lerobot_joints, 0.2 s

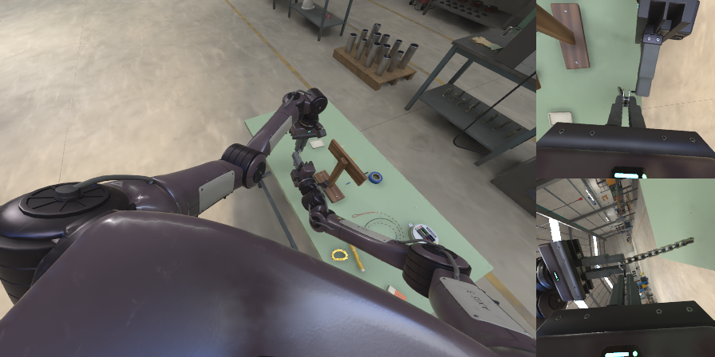R joints 43 14 -103 66 47 -7 -19, 582 105 197, 80 60 -1, -15 17 -97, 4. L joints 52 -9 1 37 -42 -102 88, 621 102 201, -17 5 -98, -62 77 14, 9. Torso joints 944. Base. Camera 120 27 789, 46 20 -86, 40 -92 0
{"right_j1.pos": 42.8, "right_j2.pos": 13.8, "right_j3.pos": -102.7, "right_j4.pos": 66.0, "right_j5.pos": 46.8, "right_j6.pos": -7.3, "right_j7.pos": -18.6, "right_grip.pos": 3, "left_j1.pos": 52.3, "left_j2.pos": -8.7, "left_j3.pos": 1.3, "left_j4.pos": 36.7, "left_j5.pos": -42.2, "left_j6.pos": -101.9, "left_j7.pos": 88.1, "left_grip.pos": 9, "t1.pos": 944.3, "forward.pos": 0.0, "left.pos": 0.0, "turn_left.pos": 0.0}

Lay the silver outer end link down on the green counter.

{"right_j1.pos": 42.8, "right_j2.pos": 13.7, "right_j3.pos": -102.6, "right_j4.pos": 65.6, "right_j5.pos": 46.7, "right_j6.pos": -7.1, "right_j7.pos": -18.5, "right_grip.pos": 0, "left_j1.pos": 52.3, "left_j2.pos": -8.7, "left_j3.pos": 1.3, "left_j4.pos": 36.7, "left_j5.pos": -42.2, "left_j6.pos": -101.9, "left_j7.pos": 88.1, "left_grip.pos": 0, "t1.pos": 944.3, "forward.pos": 0.1, "left.pos": -0.1, "turn_left.pos": 0.0}
